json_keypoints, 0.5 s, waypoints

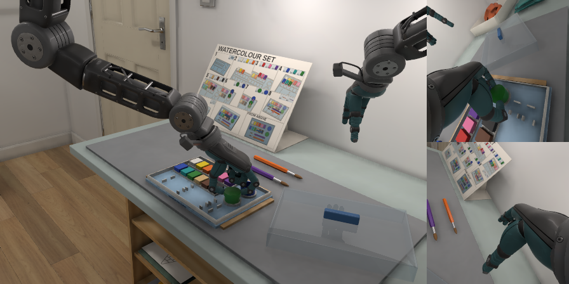R 286 -309 179, -1 0 -100, 99 14 -1, 96, tips 15 -12 123, 21 106 124, 4 106 125, -13 107 122. L 122 -68 33, 0 1 -100, -28 96 1, 22, tips 17 -22 106, 17 -72 107, 6 -45 63, -10 -43 56. Base. Camera -618 -257 507, 87 28 -41, 32 -95 3
{"right": {"points": [287.0, -308.7, 299.4, 228.8, -317.0, 179.7, 343.7, -301.1, 179.0], "thumb": [15.0, -12.0, 123.1], "index": [21.1, 105.6, 124.2], "middle": [4.0, 106.3, 125.3], "ring": [-12.5, 106.7, 121.6]}, "left": {"points": [122.2, -68.1, 153.1, 116.2, -47.6, 33.2, 127.9, -87.5, 33.0], "thumb": [17.4, -21.6, 106.5], "index": [16.7, -71.7, 107.3], "middle": [6.0, -44.7, 63.0], "ring": [-9.9, -42.9, 56.1]}, "base": [0.0, 0.0, 0.000]}

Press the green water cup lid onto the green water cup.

{"right": {"points": [287.0, -308.8, 299.4, 228.8, -317.0, 179.8, 343.7, -301.2, 179.0]}, "left": {"points": [122.4, -68.0, 143.0, 118.5, -55.1, 23.1, 125.7, -79.7, 23.0], "thumb": [18.0, -37.1, 101.2], "index": [19.2, -57.3, 101.4], "middle": [6.0, -45.0, 63.0], "ring": [-9.9, -43.2, 56.1]}, "base": [0.0, 0.1, 0.000]}
